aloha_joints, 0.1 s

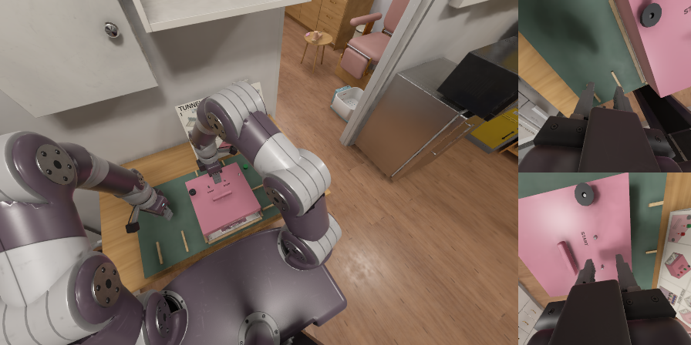R joints -18 26 30 88 0 35 -73, 451 -63 168, 1 1 -100, 100 0 1, 41. L joints -6 18 24 115 -1 22 -35, 379 157 174, 1 0 -100, -66 -75 -1, 38. Torso joints 837. Base. Camera 5 -31 830, 48 -25 -84, -45 -89 0
[-0.102, 0.320, 0.417, 2.016, -0.010, 0.380, -0.605, 0.40, -0.310, 0.462, 0.519, 1.542, 0.006, 0.609, -1.267, 0.43, 0.837, 0.000, 0.000, 0.000]

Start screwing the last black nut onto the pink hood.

[-0.161, 0.356, 0.406, 1.965, -0.013, 0.405, -0.203, 0.40, -0.175, 0.443, 0.533, 1.569, -0.005, 0.593, -1.385, 0.43, 0.837, 0.000, 0.000, 0.000]
